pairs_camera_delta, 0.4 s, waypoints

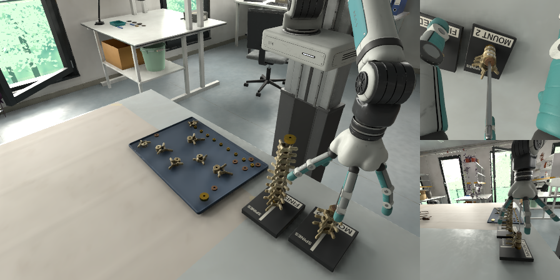R 304 106 611, 2 81 59, 13 58 -80, 158, tips 0 -89 147, 113 -37 129, 53 72 147, -53 73 147, -112 -36 129. Base. Camera 626, -2 -81 -59

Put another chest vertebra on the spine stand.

position x=-1 y=-22 z=-15 grip=-11 thumb thumb_x=+0 thumb_y=+11 thumb_z=+0 index index_x=+0 index_y=+0 index_z=+0 middle middle_x=-5 middle_y=-7 middle_z=+0 ring ring_x=+5 ring_y=-7 ring_z=+0 little little_x=+0 little_y=+0 little_z=+0 | base forward=+0 left=+1 turn_left=+0.0
